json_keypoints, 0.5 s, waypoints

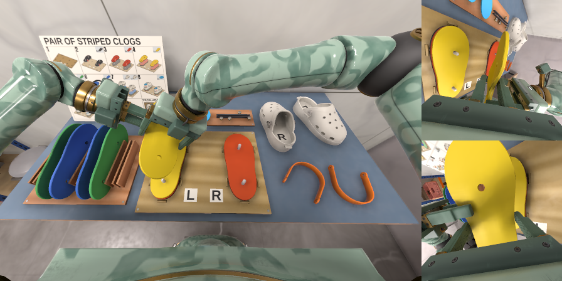R 397 125 157, 0 61 -79, -1 -79 -61, 96. L 437 157 174, -1 -82 -57, 0 -57 82, 24. Base. Head 0 55. Camera 180 0 456, 57 0 -82, 0 -100 0
{"right": {"points": [396.8, 51.0, 252.2, 397.3, 170.3, 192.9, 396.0, 78.8, 122.0]}, "left": {"points": [438.3, 255.5, 242.2, 437.3, 144.4, 191.8, 437.4, 169.7, 155.4]}, "base": [0.0, 0.0, 0.000], "head": [0.001, 0.960]}

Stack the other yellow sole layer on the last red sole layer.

{"right": {"points": [396.5, 51.9, 252.8, 397.2, 170.3, 191.8, 396.0, 78.2, 122.2]}, "left": {"points": [438.7, 278.5, 255.2, 437.7, 167.3, 204.8, 437.9, 192.7, 168.3]}, "base": [0.0, -0.3, 0.000]}
